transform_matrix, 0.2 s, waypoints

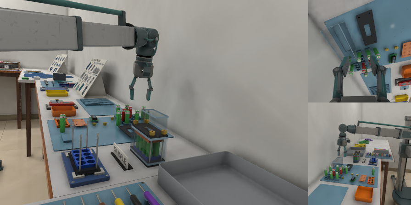R 444 -760 943, 13 -4 -99, 28 96 0, 54. Base. Camera -307 -379 1086, 84 -50 -19, -50 -86 9
matrix: -0.950 0.282 0.131 0.444 0.279 0.959 -0.039 -0.760 -0.137 0.000 -0.991 0.943; gripper: 0.054
base: 0.000 0.000 0.000

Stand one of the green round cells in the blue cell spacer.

matrix: -0.934 0.323 0.153 0.485 0.320 0.946 -0.050 -0.807 -0.161 0.002 -0.987 0.939
